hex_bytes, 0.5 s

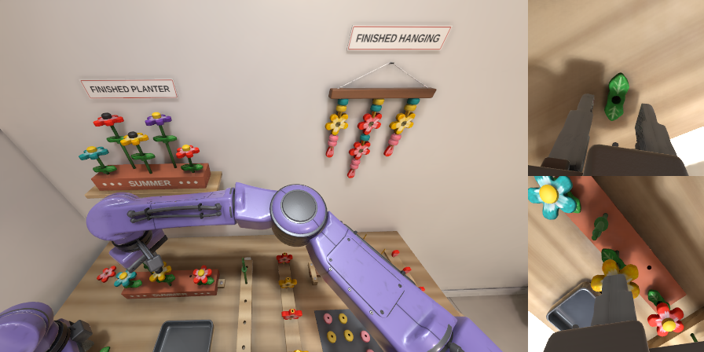R -292 471 232, -7 100 4, 47 0 89, 0. L -424 603 74, 0 100 0, 80 0 -61, 42. Base. Camera 644, 0 60 80, 100 0 0

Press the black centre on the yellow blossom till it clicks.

7ED7FB8BC800800800FFF8008008008008008008DF800800800
